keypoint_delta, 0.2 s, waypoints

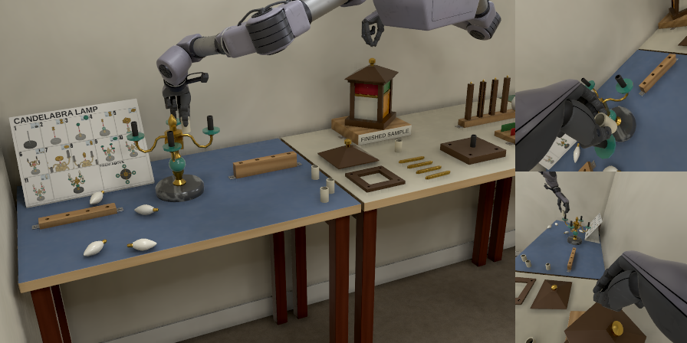R 403 455 2189, -5 94 -33, -100 -5 1, 0, tips 15 41 124, 21 52 125, 5 49 125, -12 41 60, -27 39 55. L -243 548 1667, 0 100 0, 14 0 -99, 18, tips 15 -30 124, 22 -64 125, 5 -62 125, -12 -43 56, -28 -40 51. Base. Camera 831, -2 40 92, 100 5 0

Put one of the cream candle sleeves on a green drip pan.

R500500500t501504499i500498499m500500499r500500500l500500500 L472479493498500516503500486t501484495i499508497m500509496r500500500l500501501 B500500500
